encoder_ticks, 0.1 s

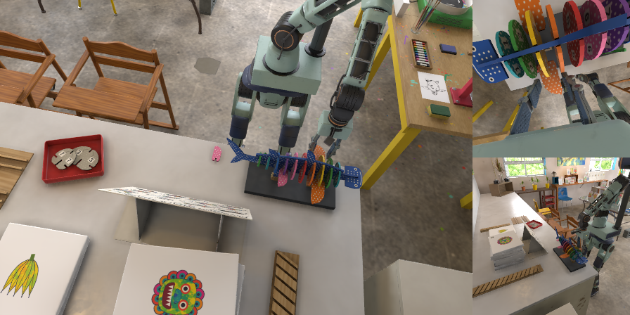R joints -74 33 -59 119 38 50 -6, 398 181 135, -1 0 -100, -1 -100 0, 52. Torso joints 425. Base. Camera 1120 -94 1100, -55 -1 -83, -15 98 9
1205,2426,1376,3398,2482,2620,1974,52,425,0,0,2048

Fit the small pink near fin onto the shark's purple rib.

1202,2424,1374,3398,2480,2621,1977,52,425,0,0,2048
